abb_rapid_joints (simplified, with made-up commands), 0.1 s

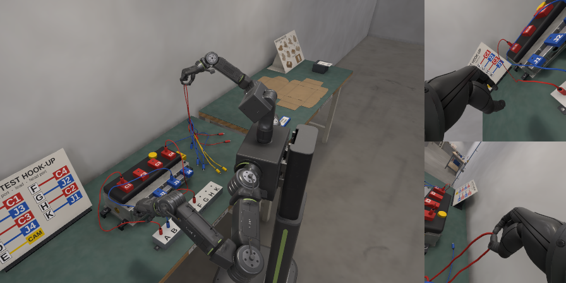R joints 103 65 -69 80 118 -68 -26, 562 -316 404, 29 30 -91, 64 65 42, 0, tips 14 32 91, 16 43 92, 6 38 53, -9 36 47, -18 35 43. L joints 115 116 -93 131 85 -60 -2, 380 428 236, 30 11 -95, -92 29 -26, 14, tips 12 -21 104, 13 -59 105, 5 -36 62, -8 -34 56, -18 -33 50. Torso joints 657. Base. Camera -135 1075 1137, 29 -76 -58, -93 -36 1
T_ROB_R: MoveAbsJ [103.4,65.4,-68.7,80.2,117.8,-68.3,-26.1], v10, fine, tool0;
T_ROB_R: g_MoveTo 0.0;
T_ROB_R: Set_thumb [14.4,32.2,91.1];
T_ROB_R: Set_index [15.9,43.5,91.8];
T_ROB_R: Set_middle [5.9,37.5,52.5];
T_ROB_R: Set_ring [-8.8,35.7,46.9];
T_ROB_R: Set_little [-18.2,34.8,42.8];
T_ROB_L: MoveAbsJ [115.2,115.7,-93.0,131.5,85.1,-59.8,-2.3], v10, fine, tool0;
T_ROB_L: g_MoveTo 14.4;
T_ROB_L: Set_thumb [12.5,-20.6,104.0];
T_ROB_L: Set_index [12.5,-58.9,105.3];
T_ROB_L: Set_middle [5.4,-36.2,62.1];
T_ROB_L: Set_ring [-8.3,-33.5,55.8];
T_ROB_L: Set_little [-18.1,-33.0,49.8];
Set_torso [656.7];
Set_base [0.0,0.0,0.0];

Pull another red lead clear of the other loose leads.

T_ROB_R: MoveAbsJ [108.0,62.6,-65.4,74.0,118.5,-72.4,-25.6], v300, fine, tool0;
T_ROB_R: g_MoveTo 0.5;
T_ROB_R: Set_thumb [16.4,46.0,82.9];
T_ROB_R: Set_index [18.9,31.5,82.8];
T_ROB_R: Set_middle [5.9,37.5,52.4];
T_ROB_R: Set_ring [-9.0,35.9,46.5];
T_ROB_R: Set_little [-17.6,34.0,43.5];
T_ROB_L: MoveAbsJ [115.2,115.7,-93.0,131.5,85.1,-59.7,-2.3], v10, fine, tool0;
T_ROB_L: Set_thumb [11.8,-20.2,104.0];
T_ROB_L: Set_index [12.8,-59.1,105.3];
T_ROB_L: Set_middle [5.4,-36.4,62.0];
T_ROB_L: Set_ring [-8.3,-33.4,55.8];
T_ROB_L: Set_little [-18.1,-33.1,49.3];
Set_base [0.2,0.1,0.0];
